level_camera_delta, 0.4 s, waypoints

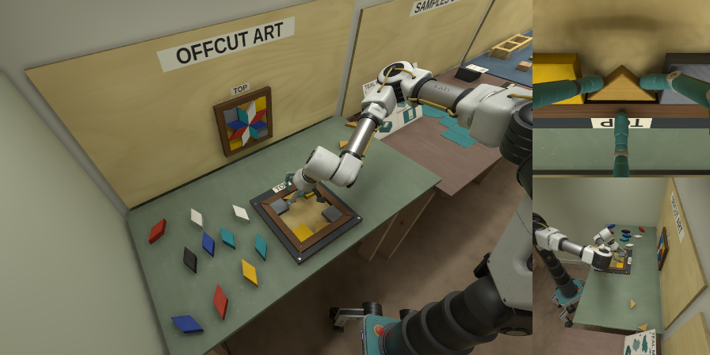R 64 754 611, -23 91 35, -97 -21 -10, 43, tips 0 -28 200, 24 14 200, -23 14 200. Base. Camera 788, -4 73 68, 100 5 0

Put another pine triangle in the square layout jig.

R497500505500500500499t500501500i499499499m500500500
